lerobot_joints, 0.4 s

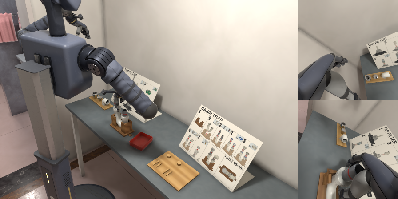R joints 21 38 -63 115 21 -56 25, 392 -64 157, 0 -1 -100, 73 68 -1, 62, tips 15 8 124, 24 85 126, 7 85 125, -10 41 63, -22 40 58. L joints 74 63 -45 123 69 -98 50, 484 272 546, 0 0 -100, -100 0 0, 96, tips 15 12 123, 21 -106 124, 4 -106 125, -13 -107 122, -28 -104 102. Torso joints 918. Base. Camera -703 -885 1001, 77 41 -50, 48 -87 3
{"right_j1.pos": 21.3, "right_j2.pos": 38.4, "right_j3.pos": -62.7, "right_j4.pos": 115.2, "right_j5.pos": 20.8, "right_j6.pos": -56.1, "right_j7.pos": 25.2, "right_grip.pos": 65, "right_thumb_x.pos": 15.3, "right_thumb_y.pos": 8.0, "right_thumb_z.pos": 124.3, "right_index_x.pos": 23.9, "right_index_y.pos": 85.4, "right_index_z.pos": 125.5, "right_middle_x.pos": 6.6, "right_middle_y.pos": 85.4, "right_middle_z.pos": 124.8, "right_ring_x.pos": -9.9, "right_ring_y.pos": 40.8, "right_ring_z.pos": 63.2, "right_little_x.pos": -22.0, "right_little_y.pos": 40.1, "right_little_z.pos": 57.6, "left_j1.pos": 73.7, "left_j2.pos": 62.8, "left_j3.pos": -45.0, "left_j4.pos": 123.5, "left_j5.pos": 69.2, "left_j6.pos": -97.7, "left_j7.pos": 50.1, "left_grip.pos": 100, "left_thumb_x.pos": 15.1, "left_thumb_y.pos": 12.0, "left_thumb_z.pos": 123.1, "left_index_x.pos": 21.1, "left_index_y.pos": -105.7, "left_index_z.pos": 124.2, "left_middle_x.pos": 4.0, "left_middle_y.pos": -106.2, "left_middle_z.pos": 125.3, "left_ring_x.pos": -12.5, "left_ring_y.pos": -106.9, "left_ring_z.pos": 121.5, "left_little_x.pos": -28.1, "left_little_y.pos": -104.4, "left_little_z.pos": 102.2, "t1.pos": 917.7, "forward.pos": 0.0, "left.pos": 0.0, "turn_left.pos": 0.0}

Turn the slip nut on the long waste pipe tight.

{"right_j1.pos": 43.9, "right_j2.pos": 41.8, "right_j3.pos": -80.3, "right_j4.pos": 103.9, "right_j5.pos": 70.7, "right_j6.pos": -44.2, "right_j7.pos": -32.5, "right_grip.pos": 65, "right_thumb_x.pos": 14.9, "right_thumb_y.pos": 7.8, "right_thumb_z.pos": 124.3, "right_index_x.pos": 23.9, "right_index_y.pos": 85.8, "right_index_z.pos": 125.4, "right_middle_x.pos": 6.6, "right_middle_y.pos": 85.6, "right_middle_z.pos": 124.8, "right_ring_x.pos": -9.9, "right_ring_y.pos": 40.8, "right_ring_z.pos": 65.4, "right_little_x.pos": -21.5, "right_little_y.pos": 40.1, "right_little_z.pos": 58.1, "left_j1.pos": 73.6, "left_j2.pos": 62.8, "left_j3.pos": -45.0, "left_j4.pos": 123.5, "left_j5.pos": 69.2, "left_j6.pos": -97.7, "left_j7.pos": 50.1, "left_grip.pos": 100, "left_thumb_x.pos": 15.1, "left_thumb_y.pos": 12.0, "left_thumb_z.pos": 123.1, "left_index_x.pos": 21.1, "left_index_y.pos": -105.7, "left_index_z.pos": 124.2, "left_middle_x.pos": 4.0, "left_middle_y.pos": -106.2, "left_middle_z.pos": 125.3, "left_ring_x.pos": -12.5, "left_ring_y.pos": -106.9, "left_ring_z.pos": 121.5, "left_little_x.pos": -28.1, "left_little_y.pos": -104.4, "left_little_z.pos": 102.2, "t1.pos": 917.9, "forward.pos": -0.1, "left.pos": 0.0, "turn_left.pos": 0.0}
